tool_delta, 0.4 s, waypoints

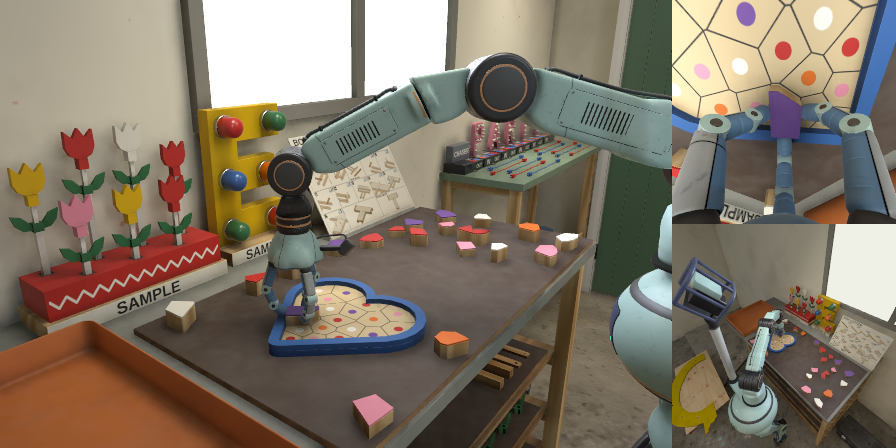R -75 432 848, 0 100 0, -50 0 -86, 37, tips 0 -25 147, 25 15 147, -22 13 146. Base. Camera 481, 0 31 95, 100 2 0

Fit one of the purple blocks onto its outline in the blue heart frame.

R500500500500500499515t500491500i506503500m494504500 B500500500
